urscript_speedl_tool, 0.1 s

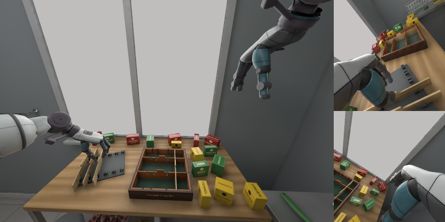R 270 57 374, 0 100 0, 4 0 100, 119, tips 21 -14 152, 30 130 154, 6 130 155. L -378 439 497, 5 100 4, -93 6 -37, 25, tips 21 -35 153, 30 -81 154, 6 -81 154. Base. Head 2 20. Camera 1443, 0 34 94, 100 0 0

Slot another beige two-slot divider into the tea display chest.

speedl(in_tool([0.000, 0.000, 0.000, 0.00, 0.00, 0.00]), a=5) # right
rq_move(0) # right
set_thumb([0.000, 0.000, 0.000]) # right
set_index([0.000, 0.000, 0.000]) # right
set_middle([0.000, 0.000, 0.000]) # right
speedl(in_tool([-0.009, 0.023, 0.002, -0.03, -0.01, 0.14]), a=5) # left
rq_move(201) # left
set_thumb([0.000, 0.000, 0.000]) # left
set_index([0.000, 0.000, 0.000]) # left
set_middle([0.000, 0.000, 0.000]) # left
set_base([0.000, 0.000, 0.00])
set_head([0.00, 0.00])
